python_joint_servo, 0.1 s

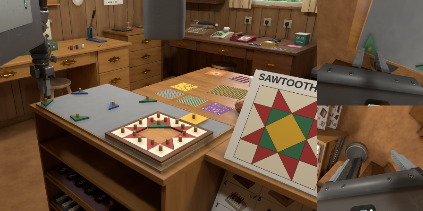R joints -17 138 23 112 -67 40 138, 424 -434 1303, 0 0 -100, 0 -100 0, 110. L joints 38 100 -146 102 17 -2 -45, -55 638 867, 0 -1 -100, 82 -58 0, 32. Torso joints 865. Base. Camera 417 -656 1318, 2 93 -37, 100 -2 0
right.servo_j([-0.303, 2.409, 0.393, 1.955, -1.173, 0.702, 2.405])
right.gripper.move(0.110)
left.servo_j([0.666, 1.754, -2.554, 1.773, 0.305, -0.044, -0.789])
left.gripper.move(0.032)
torso.move(0.865)
base.move(0.000, 0.000, 0.000)

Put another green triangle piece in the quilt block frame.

right.servo_j([-0.295, 2.403, 0.390, 1.963, -1.175, 0.699, 2.404])
left.servo_j([0.645, 1.728, -2.580, 1.765, 0.358, -0.055, -0.773])
base.move(0.000, 0.000, 0.001)
